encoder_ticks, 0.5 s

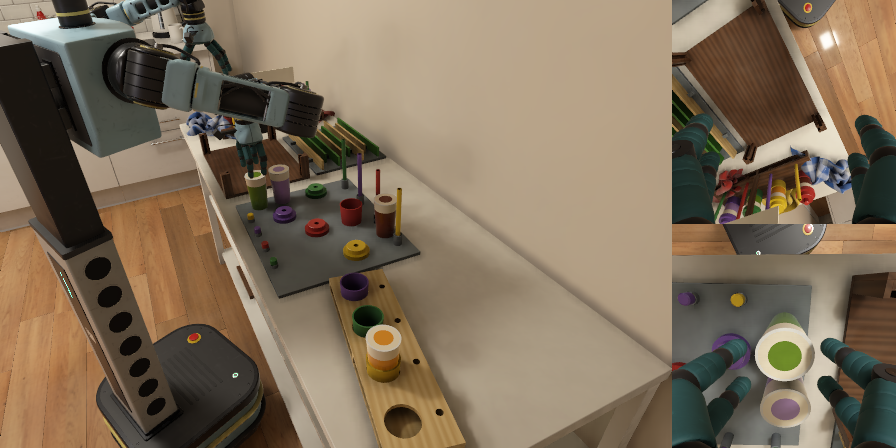R joints 66 38 -88 119 67 -88 13, 360 -87 142, 0 0 -100, 38 92 0, 59, tips 18 -38 131, 19 38 131, -19 38 131, -19 -38 131. L joints 87 51 -71 111 -88 107 -172, 443 199 347, 4 3 -100, -62 78 0, 112, tips 19 66 131, 19 -66 131, -19 -66 131, -19 66 131. Torso joints 752. Base. Camera -314 -1065 707, 59 59 -55, 68 -73 -5
2795,2482,1049,3402,2809,1048,2199,59,18,-38,131,19,38,131,-19,38,131,-19,-38,131,3041,2627,1240,3311,1043,3262,92,112,19,66,131,19,-66,131,-19,-66,131,-19,66,131,752,0,0,2048

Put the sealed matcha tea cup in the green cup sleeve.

2763,2472,1024,3364,2767,1085,2185,49,18,-33,131,19,33,131,-19,33,131,-19,-33,131,3041,2627,1240,3311,1043,3262,92,112,19,66,131,19,-66,131,-19,-66,131,-19,66,131,752,0,0,2048
